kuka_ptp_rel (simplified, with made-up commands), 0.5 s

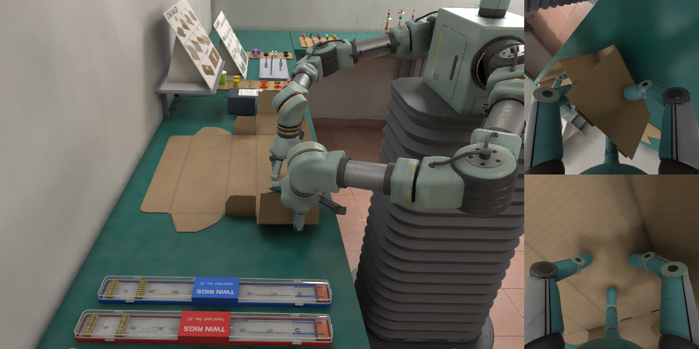R joints 76 3 -95 74 -131 96 102, 511 52 815, 1 1 -100, -52 85 0, 64, tips 0 -39 145, 32 18 144, -38 22 145. L joints 65 60 -74 88 -89 79 87, 495 274 882, 2 -62 -79, -2 79 -62, 37, tips 0 28 132, 23 -13 133, -23 -13 132. Torso joints 369. Base. Camera 582 1081 1436, -1 -86 -50, -100 -1 2

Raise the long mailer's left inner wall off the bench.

R: PTP_REL {A1 0.05, A2 -0.05, A3 0.00, A4 -0.04, A5 0.03, A6 0.05, A7 -0.03}
R: GRIP(68.9)
L: PTP_REL {A1 14.48, A2 -12.03, A3 -10.73, A4 9.67, A5 -20.79, A6 11.79, A7 24.12}
L: GRIP(36.4)
L: SET_thumb({thumb_x 0.0, thumb_y -1.0, thumb_z 0.1})
